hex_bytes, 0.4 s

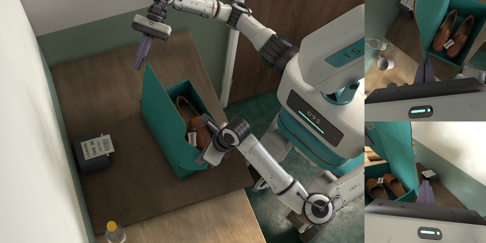R -156 1502 971, -36 42 -83, -93 -8 36, 0. L 56 1504 624, -35 93 7, 45 11 89, 2. Base. Camera 1722, 0 89 45, 100 0 0

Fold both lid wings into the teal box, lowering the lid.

7BF69E7C36E696D84DFFF8038E781191B8334F1FFF800800800
